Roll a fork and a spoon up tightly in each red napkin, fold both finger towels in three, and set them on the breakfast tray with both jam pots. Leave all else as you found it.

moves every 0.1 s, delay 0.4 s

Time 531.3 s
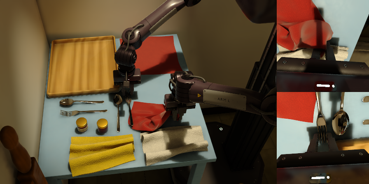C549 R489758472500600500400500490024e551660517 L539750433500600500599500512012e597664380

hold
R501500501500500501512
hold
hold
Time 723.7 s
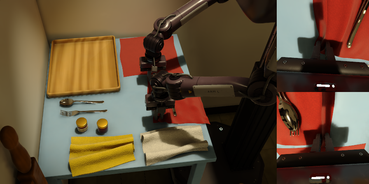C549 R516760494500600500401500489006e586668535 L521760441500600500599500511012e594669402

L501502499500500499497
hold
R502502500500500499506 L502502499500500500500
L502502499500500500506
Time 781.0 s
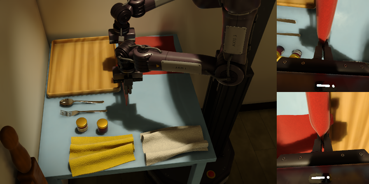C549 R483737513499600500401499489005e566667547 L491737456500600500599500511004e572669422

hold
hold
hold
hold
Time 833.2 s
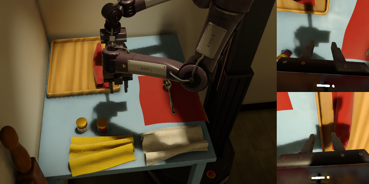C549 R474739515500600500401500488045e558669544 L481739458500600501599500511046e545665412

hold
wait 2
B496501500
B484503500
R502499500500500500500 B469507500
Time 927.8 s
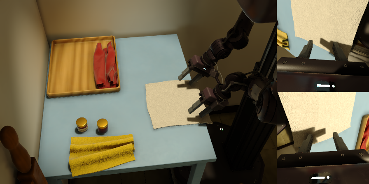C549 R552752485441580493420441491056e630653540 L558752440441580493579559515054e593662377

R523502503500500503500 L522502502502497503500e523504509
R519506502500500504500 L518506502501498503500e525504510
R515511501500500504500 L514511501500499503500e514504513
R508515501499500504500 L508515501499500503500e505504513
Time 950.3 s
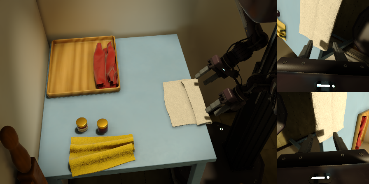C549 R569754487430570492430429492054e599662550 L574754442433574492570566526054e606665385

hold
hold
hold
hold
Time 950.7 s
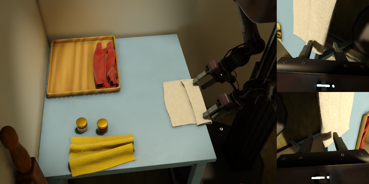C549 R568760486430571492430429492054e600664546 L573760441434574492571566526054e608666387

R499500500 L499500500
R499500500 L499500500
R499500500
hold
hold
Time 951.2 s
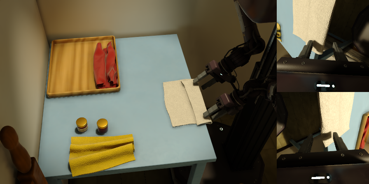C549 R568760486430571492430429492054e600664546 L573760441434574492571566526054e608666387

R498500499 L497500499
R495500499 L494500499
R491500499 L491500499
R489500499 L489500499
R488500498 L487500498
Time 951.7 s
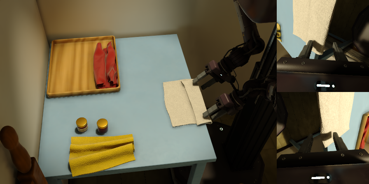C549 R568760486430571492430429492054e600664546 L573760442434574492571566526054e608666387

R488499499 L487499498
R492495500 L492495499
R497491500500500500497 L499492500500500500497
R502491500 L503491501
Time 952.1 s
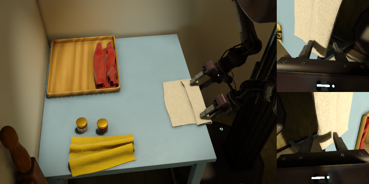C549 R564760486430571492430429492054e599664546 L569760441434575493571566526054e606666386

R505492500 L505492502
R505495500 L505495502
R503499500500500500497 L504498502
R502500500 L502499501500500500497
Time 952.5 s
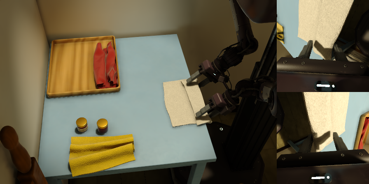C549 R561758486430571492430429492054e597663548 L566759441434575492571566526054e604665385

R501500500500500500497
L500500500500500500497
R500500500500500500497
L500500500500500500497
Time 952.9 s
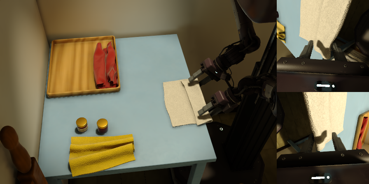C549 R562756486430571492430429492048e597663549 L567756441434574492571566526051e605665385

R501500500500500500497
L500500500500500501497
R500500500500500500497
R500499500 L501500500500500500497
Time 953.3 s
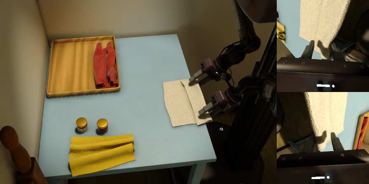C549 R562756486430571492430429492042e598663549 L567756442434575492571566526045e605665385

R500499500500500500497
L500499500500500500497
R501500500500500501497
L500500500500500500497
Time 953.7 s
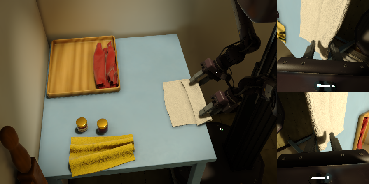C549 R562756486430571492430430492036e598663549 L567756441433574492570566526039e605665385

R501500500500500500497
R500500500 L501500500500500500497
R500500500500500500497
L501500500500500500497
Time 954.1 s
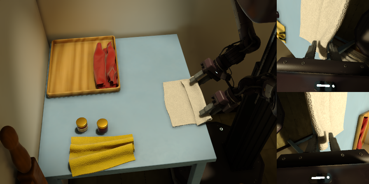C549 R562756486430571492430429492030e598663549 L567756442433574492571566526033e605665385

R500499500500500500497
L500499500500500500497
R500500500500500500497
L500500499500500500497
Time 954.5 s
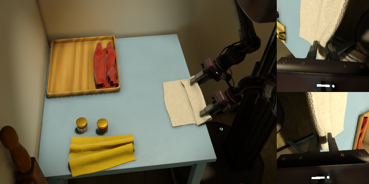C549 R562756486430571492430429492024e598663549 L567756442433574492571566526027e605665385

R500500500500500500497
L500500500500500500497
R501499500500500500497
L500499500500500500497
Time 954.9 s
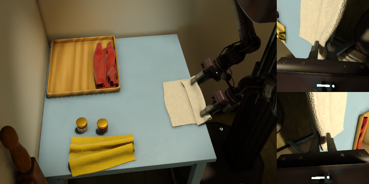C549 R562756486430571492430429492018e598663549 L567756442433574492571566526021e605665385

R501500500500500500497
L501500500500500500497
R500500500500500500497
L501500500500500500497
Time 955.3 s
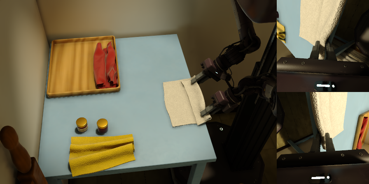C549 R562756486430571492430429492013e598663549 L567756441434574492571566526017e605665385

hold
L500500500500500500497
hold
hold
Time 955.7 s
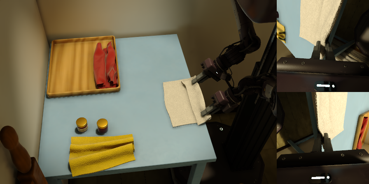C549 R562756486430571492430429492006e598663549 L567756441434574492571566525012e605665385

hold
R500497500501500497500 L500495500500500498500
R500494500501500494500 L499490500500500495500
R498491500501500491500 L497488499500501492500e489494484
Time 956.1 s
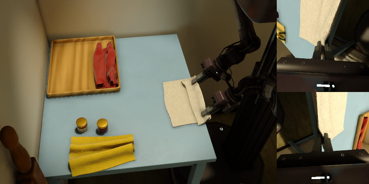C549 R562756486430571492430429492006e598663549 L567756441434574492571566525008e605665385

R497489500501500488500 L496488499500502490500
R495488499501500487500 L495489499500503488500
R494488499502500487500 L495490500499503487500
R494490499502500486500 L494490500500503487500
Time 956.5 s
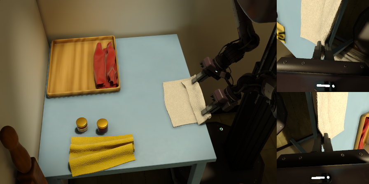C549 R562755486434575492425434491006e597662551 L567754442438578493574562525008e605664382

R493491499501500486500 L494491500500503487500
R493491499501500486500 L492492499500504487500
R492492499502500487500 L491493499500504487500
R491493498502500487500 L492494499501504487500
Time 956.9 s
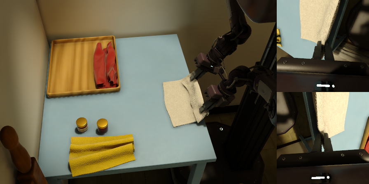C549 R560749485450587494414450490006e593659558 L565749441452588494585548521008e600661374

R491495498501500486500 L492496500501503487500
R491497498501500486500 L491497499501503487500
R491498499501499486500 L491498499501503487500
R490499500502499487500 L491499498501502487500
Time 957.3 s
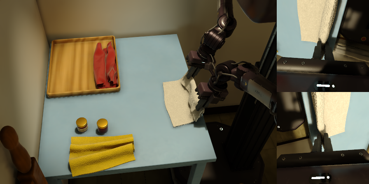C549 R556746485467594496406466489006e590656563 L561746441468595496593532517008e601657367

R490500500502500488500 L490500497502501487500
R491500500501500490500 L491500498501501489500
R494500500501500492500 L495500498501501492500
L497499499
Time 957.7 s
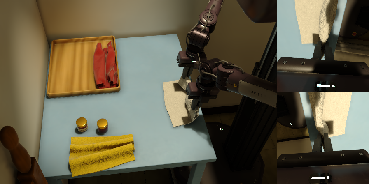C549 R551745484489599498401489488006e599658559 L556745441489599498599511513007e614659373

hold
R501499500500500500500
hold
hold
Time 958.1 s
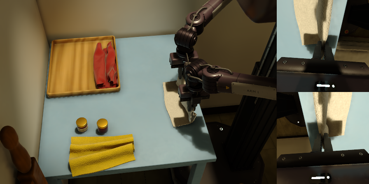C549 R548745484503600500401503488006e608663543 L553745440504600501599496511007e621664390

hold
hold
R498500500501500497500 L498501500500500497500
R496501500501500494500 L496502499500500493500
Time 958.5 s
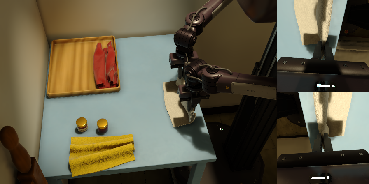C549 R548745484503600500401503488006e608663542 L553745440503600501599497511007e621664391

R494503499501500491500 L494503499501500490500
R492504499502500489500 L492504499501500489500
R490505499502500488500 L491505499501500488500
R489506499501500488500 L490506499501500488500
R488507498501500488500 L489507499501500489500
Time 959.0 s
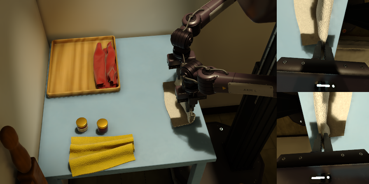C549 R546745484509600501401509488006e609664537 L551746439510599501599490511007e621666396

R488507498502500489500 L487507499501500490500
R487507498501500493500 L486507499501500493500
R487507499 L487507499
R489506499500500500500 L490506498500500499500
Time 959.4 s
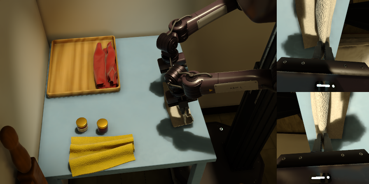C549 R542748483525597503404525489006e603668522 L547748439525597503596474511007e613668411

R493504500 L493504498
R496502500 L496501499
L499500500
hold
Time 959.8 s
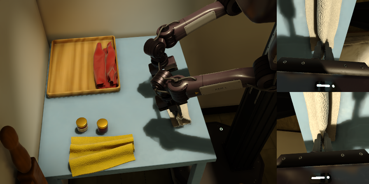C549 R536751482536593504407536489006e593669514 L541751439535593504593464511007e602669416

hold
hold
hold
R502499500 L502499500
hold
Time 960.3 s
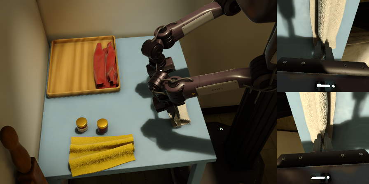C549 R534753482535593504407536489006e590669514 L539753438536593504593464511007e599669416

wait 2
R501502500500500499500 L502502500500500499500
R502504500 L502504500
R503505500500500499500 L502505500500500499500
R503505501 L503505500
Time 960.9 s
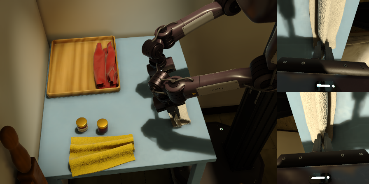C549 R534752482535593504407536489006e590669514 L539752438536593504593464511007e599669416

R504504501 L504505501500500499500
R504503500 L504504501
R503502500 L503502500
hold
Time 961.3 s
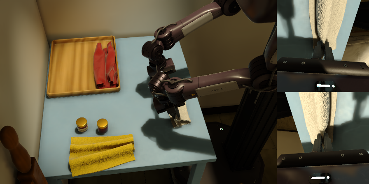C549 R535754482537593504408537489006e589669514 L540754438537593504592463511007e598669416

hold
hold
R502498500 L502496500
R502496500 L503492500500500501500
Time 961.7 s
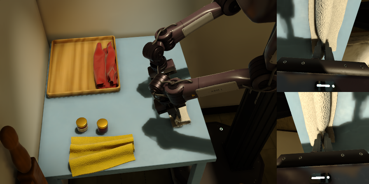C549 R535756483537593504408537489006e589669515 L541756438537593504592462511007e598669415

R503495500 L505490501500500502500
R504494501 L508488501500500502500
R505492501 L510486501499500503500
R505492501 L510487501499500504500
R505494500500500501500 L513492501500500503500
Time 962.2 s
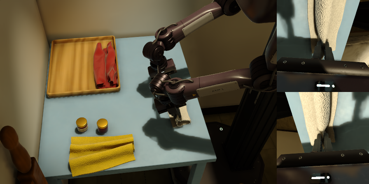C549 R536755483537593504408537489006e590669515 L541755438537593504592463511007e599669415

R506496501 L515497502
R506499501 L512501502
R505502501 L508505501500500498500
R503504500 L504508500500500497500
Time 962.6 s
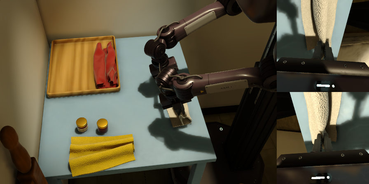C549 R537752483537593504408537489006e593669514 L544749439533594504594467511007e607669415

R501504500 L501508500500500496500
L501504500
L501501500
hold
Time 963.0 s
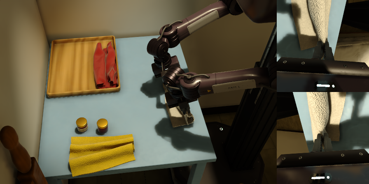C549 R539751483536593504407536489006e595669515 L549749439531595504594468511007e611668415

hold
R500501500 L499501500500500499500
R497502500 L496503500
R494503500500500499500 L492504499501500499500
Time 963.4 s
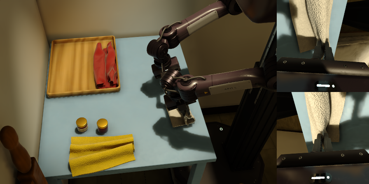C549 R539753483536593504407536489006e595669515 L549752439535593504593464511007e609668415

R493503499 L490505499501500499500
R493503499 L489505499500500499500
R493502499 L489504498
R495502499 L491503498
